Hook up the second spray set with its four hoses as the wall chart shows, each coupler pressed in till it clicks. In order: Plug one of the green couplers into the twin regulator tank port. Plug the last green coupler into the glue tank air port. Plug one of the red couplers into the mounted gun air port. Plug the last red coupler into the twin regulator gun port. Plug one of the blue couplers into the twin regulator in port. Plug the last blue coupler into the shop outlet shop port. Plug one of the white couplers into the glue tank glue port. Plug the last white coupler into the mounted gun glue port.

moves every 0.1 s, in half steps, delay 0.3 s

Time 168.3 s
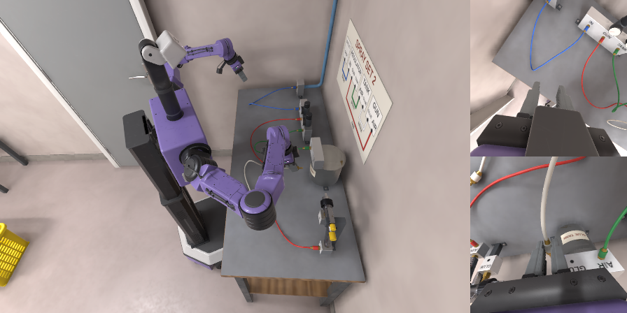C551 R529725409534594498506500600014e489659330 L478701550535593514536500407034e381672566

hold
hold
hold
hold
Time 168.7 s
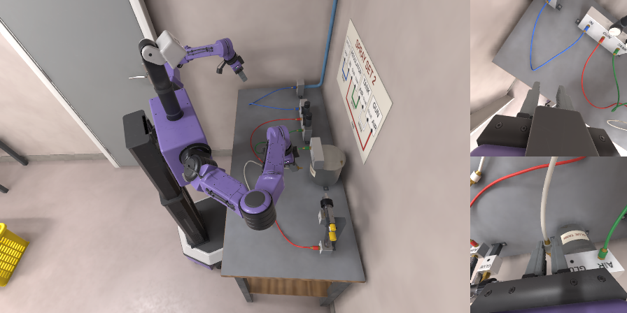C551 R529725409534594498506500600014e489659330 L478701550535593514536500407034e381672566

hold
hold
hold
hold
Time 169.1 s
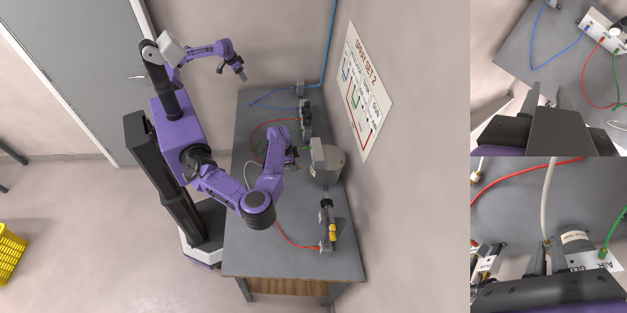C551 R529725409534594498506500600014e489659330 L478701550535593514536500407034e381672566

hold
hold
hold
hold
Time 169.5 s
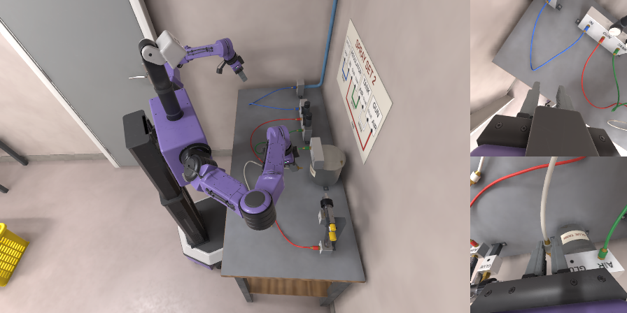C551 R529725409534594498506500600014e489659330 L478701550535593514536500407034e381672566

hold
hold
R501500503
R512502516e515498515
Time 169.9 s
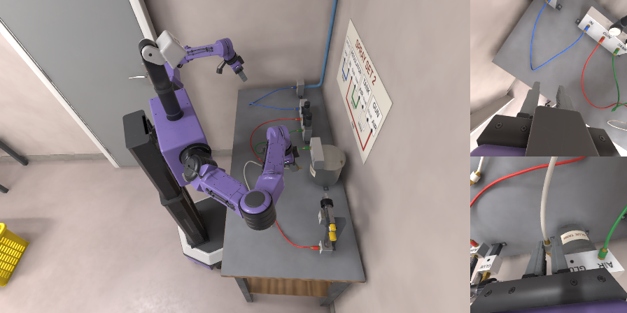C551 R529725409534594498506500600014e489659330 L478701550535593514536500407034e381672566

R525506533
R542510554
R553512563502502501500
R555510553
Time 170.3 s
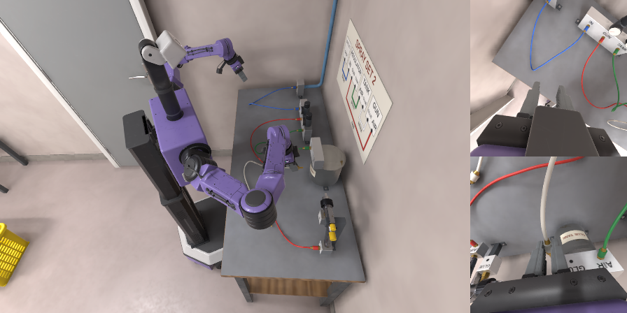C551 R530725410534594498506500600014e489659330 L478701550535593514536500407034e381672566

R552506536
R544502515
R536500503
R531500499
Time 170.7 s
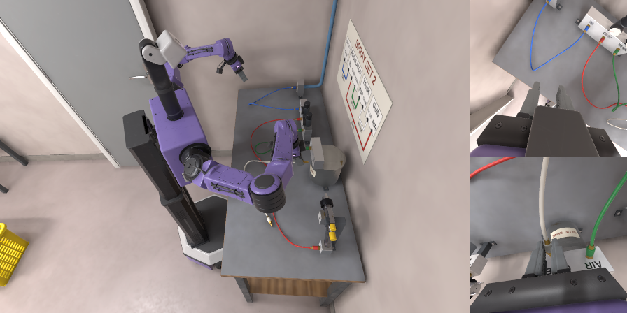C551 R539727419533594498507500600014e497655342 L478702551535593514536500407034e381672566

R527500499
R521500498
hold
hold
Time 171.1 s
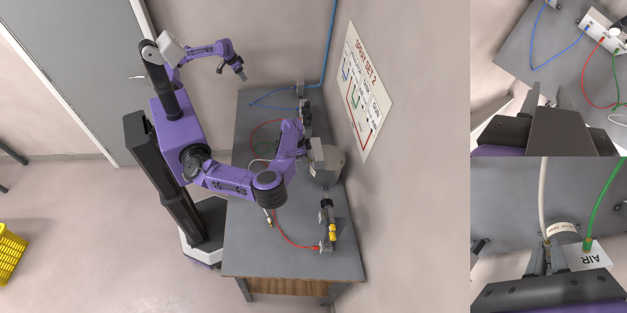C551 R543727420533594499507499600014e498655344 L478701550535593514536500407034e381672566

hold
hold
hold
hold
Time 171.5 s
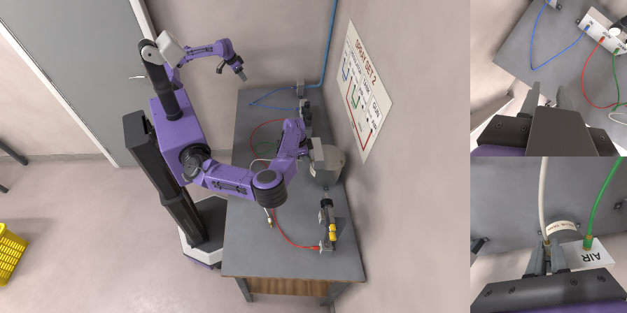C551 R544727420532595499507499600014e498655344 L478701550535593514536500407034e381672566

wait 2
R512500499
R518500499
R522500499e504508502
R525500498
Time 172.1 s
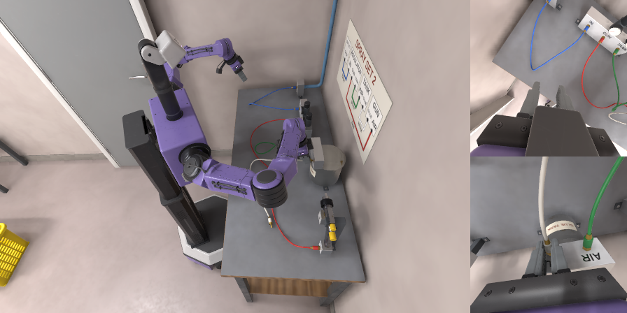C551 R545727420532595499507499600014e498655344 L478701550535593514536500407034e381672566

R528500497
R528500497
R523500497
hold
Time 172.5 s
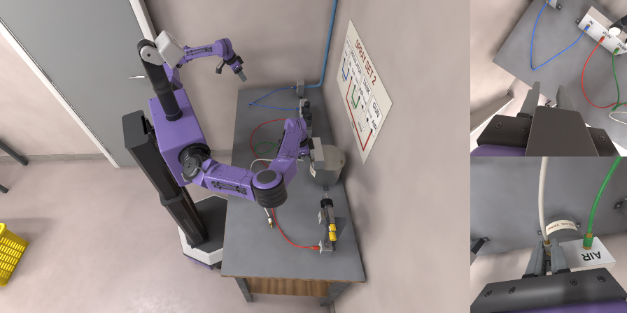C551 R546727419532595498507499600014e499656344 L478701550535593514536500407034e381672566

hold
hold
hold
R512500499
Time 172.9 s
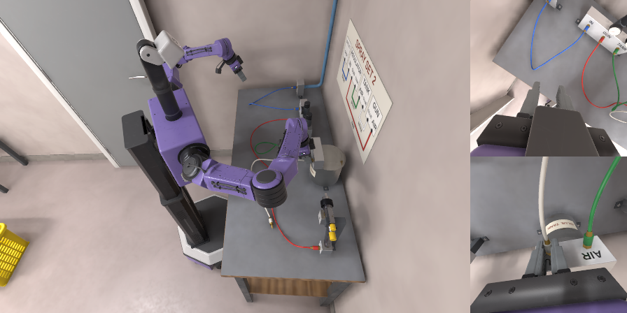C551 R546727419531595499507499600014e499656344 L477701550536592514536500407034e381672566

R503500499
R496500500
R493500501
hold
hold
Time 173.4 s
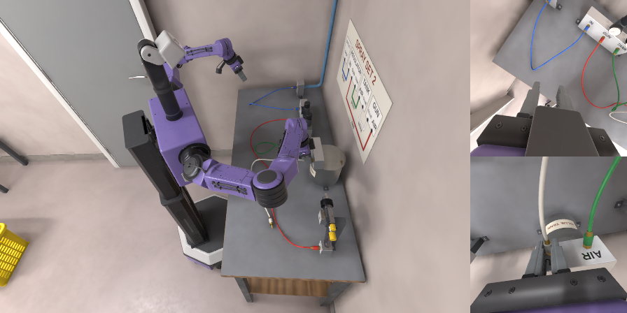C551 R546727419532595498507499600014e499656344 L478701551535593514536500407034e381672566

R493498501
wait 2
R494498499499500502519
R496498500
hold
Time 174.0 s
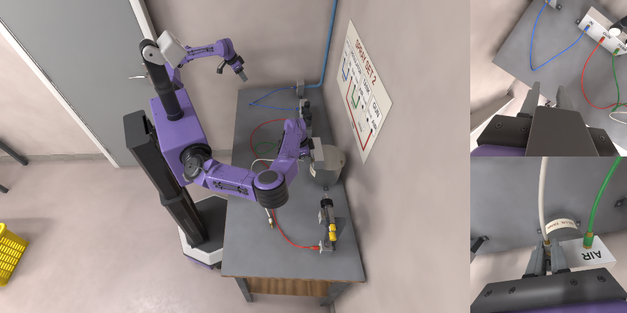C551 R546727419534594498507499600014e498656344 L479701550535593514536500407034e381672566

R502496501
R496484500
R482466501
R452444499501508498500
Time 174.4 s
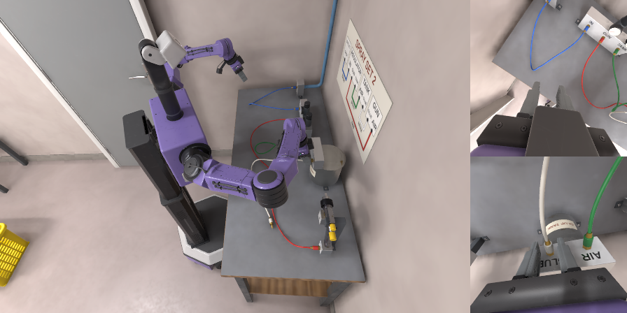C551 R545726420533594498507500600033e498656344 L478701550535593514536500407034e381672566

R422434498499520497500e478466486
R393444494498540495500
R377464492498556495500
R386484485496570494500
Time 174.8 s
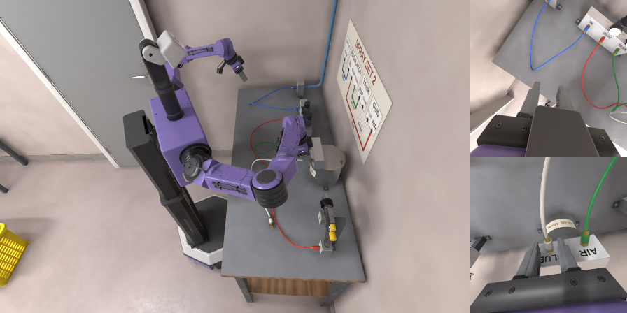C551 R543722420533594498508500600033e497654343 L478701550535593514536500407034e381672566

R408494481496574494500e486434542
R439498480494572493500e491440546
R462500481495566496500e487442549
R480500485495552496500e484446546
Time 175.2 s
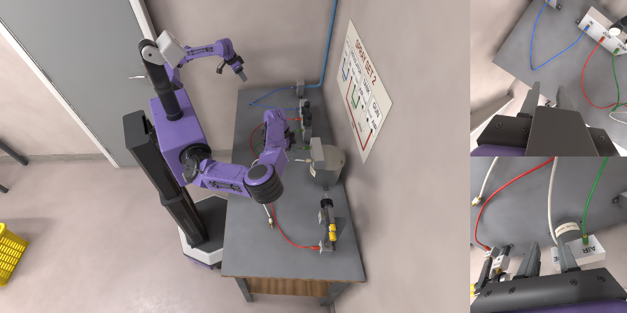C551 R524715418534593487537499593033e493642346 L478701550535593514536500407034e381672566

R490498487497538497500e484456537
R495498491498522499500e488472523
R498498495498512499500e495486511
hold
